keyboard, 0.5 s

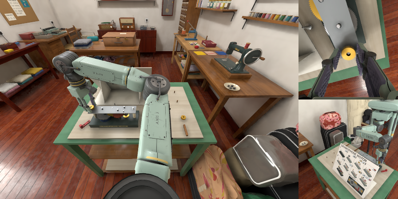R -321 419 412, 0 100 0, -34 0 -94, 36. Camera 1316, 0 67 74, 100 0 0

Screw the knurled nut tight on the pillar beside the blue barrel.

> d1 e17 x36
